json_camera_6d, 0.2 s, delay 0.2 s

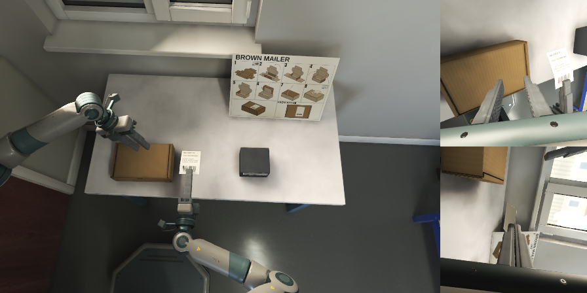R -118 100 1060, 2 -89 46, 1 -46 -89, 0. L -299 1 1053, 39 47 79, 92 -11 -38, 40. Base. Camera 1969, 0 -33 -94
{"right": {"position": [-0.118, 0.100, 1.060], "rotation": [-1.000, -0.024, 0.000, 0.011, -0.458, -0.889], "gripper": 0.000}, "left": {"position": [-0.299, 0.001, 1.053], "rotation": [0.090, -0.875, 0.477, 0.918, -0.113, -0.381], "gripper": 0.040}, "base": [0.000, 0.000, 0.000]}

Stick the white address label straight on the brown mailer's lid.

{"right": {"position": [-0.231, 0.088, 1.063], "rotation": [-1.000, -0.021, -0.002, 0.012, -0.459, -0.889], "gripper": 0.000}, "left": {"position": [-0.299, 0.001, 1.053], "rotation": [0.090, -0.875, 0.475, 0.917, -0.114, -0.383], "gripper": 0.040}, "base": [0.000, 0.000, 0.000]}
